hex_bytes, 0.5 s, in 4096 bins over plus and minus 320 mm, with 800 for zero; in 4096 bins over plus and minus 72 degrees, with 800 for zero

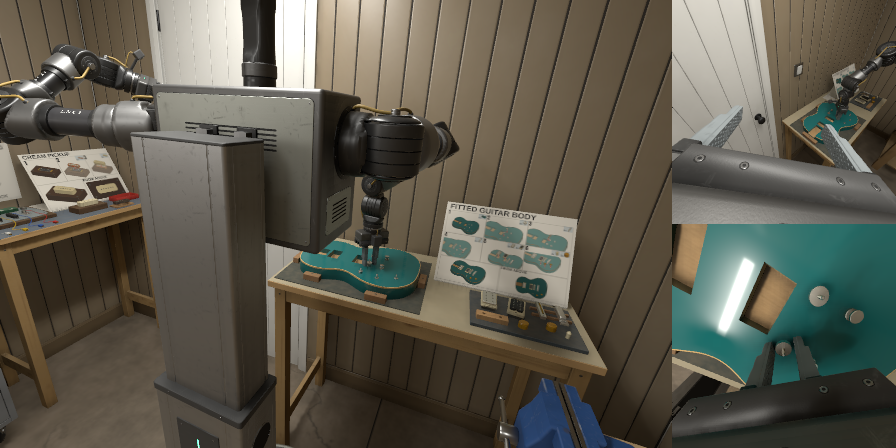R 147 499 1038, 0 100 -1, 92 0 38, 28. L -518 -13 1138, 84 29 46, 40 25 -88, 110. Base. Camera 1422, 2 33 94, 100 -6 0

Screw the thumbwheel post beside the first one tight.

8028018027F07FA1A4BF1800800800800800800000800800800
